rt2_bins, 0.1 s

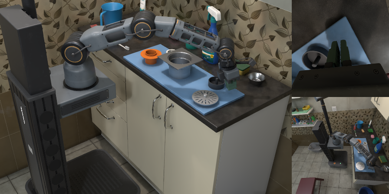R 551 -444 53, 23 -10 -97, -37 -93 0, 6. Base. Camera -567 -1389 965, 48 67 -56, 82 -58 0

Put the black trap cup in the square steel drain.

0 128 129 134 128 128 128 189 128 128 128
